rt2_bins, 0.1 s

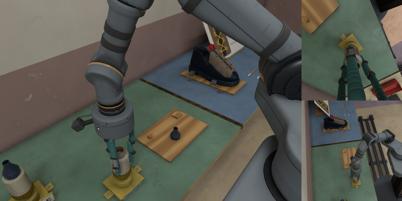R 469 61 101, 1 0 -100, -100 -10 -1, 49. Camera 110 302 620, 56 -59 -58, -74 -68 -2

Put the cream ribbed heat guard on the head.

0 128 128 128 128 128 126 131
